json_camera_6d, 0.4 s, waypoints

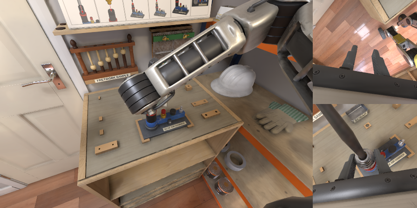R -21 -17 435, 5 0 100, 100 5 -5, 42. L -363 88 240, 0 72 70, 85 37 -38, 35. Base. Head -13 44. Camera 469, 0 -72 -69
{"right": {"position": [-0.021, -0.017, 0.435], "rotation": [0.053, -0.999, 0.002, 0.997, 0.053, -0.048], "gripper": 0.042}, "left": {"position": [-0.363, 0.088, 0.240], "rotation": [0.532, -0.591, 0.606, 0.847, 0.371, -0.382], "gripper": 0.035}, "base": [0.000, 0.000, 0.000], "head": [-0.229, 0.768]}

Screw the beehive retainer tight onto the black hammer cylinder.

{"right": {"position": [-0.022, -0.016, 0.433], "rotation": [0.054, -0.999, 0.002, 0.997, 0.053, -0.048], "gripper": 0.053}, "left": {"position": [-0.363, 0.088, 0.240], "rotation": [0.532, -0.591, 0.606, 0.846, 0.371, -0.382], "gripper": 0.035}, "base": [0.000, 0.000, 0.000], "head": [-0.229, 0.768]}
